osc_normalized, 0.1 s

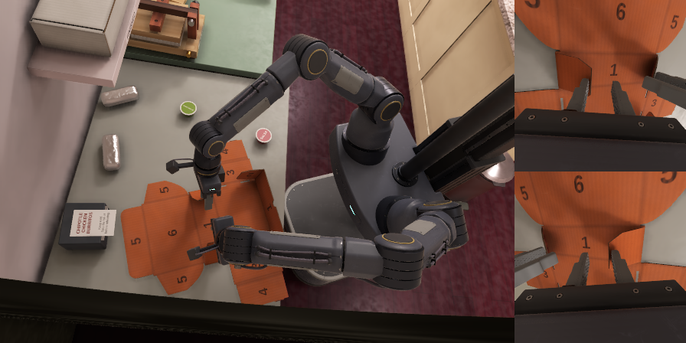R 632 -57 64, 7 34 -94, 1 -94 -34, 34. L 630 51 65, 8 -35 -94, -4 -94 34, 34. Base. Camera 739 267 1027, -26 -35 -90, -94 29 15

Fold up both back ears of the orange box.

[0.019, -0.094, 0.053, -0.103, -0.010, -0.008, 0.34, -0.020, 0.087, 0.050, 0.101, -0.041, 0.017, -0.35, 0.000, 0.000, 0.000]
